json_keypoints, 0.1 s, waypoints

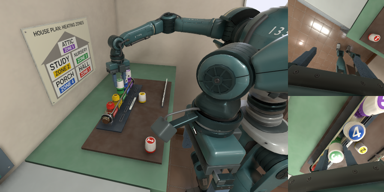R 567 -280 142, 0 1 -100, -83 -56 -1, 41. L 370 270 236, 0 0 -100, 0 -100 0, 110. Base. Camera 488 437 520, -6 -84 -54, -100 7 0
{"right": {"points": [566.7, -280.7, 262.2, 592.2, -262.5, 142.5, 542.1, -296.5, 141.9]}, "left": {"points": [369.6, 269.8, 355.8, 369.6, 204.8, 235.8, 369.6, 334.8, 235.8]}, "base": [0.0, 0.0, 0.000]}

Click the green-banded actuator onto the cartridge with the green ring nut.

{"right": {"points": [567.0, -279.3, 252.2, 588.1, -265.3, 132.2, 546.1, -294.0, 132.2]}, "left": {"points": [369.6, 269.9, 355.8, 369.6, 205.0, 235.7, 369.6, 335.0, 235.8]}, "base": [0.1, 0.5, 0.001]}
